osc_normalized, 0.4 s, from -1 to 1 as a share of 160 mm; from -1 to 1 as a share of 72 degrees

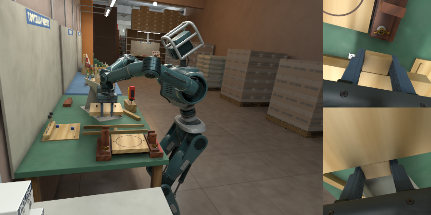R 507 -123 983, -1 -25 -97, 100 -1 -1, 40. L 508 103 983, 1 -1 -100, 100 -1 1, 40. Base. Camera 563 1265 1387, -30 -91 -29, -95 29 8

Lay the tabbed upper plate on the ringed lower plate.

[-0.258, 0.456, 0.000, 0.000, -0.001, -0.007, 0.44, -0.250, 0.462, -0.003, 0.004, -0.005, -0.010, 0.44, 0.000, 0.000, 0.000]
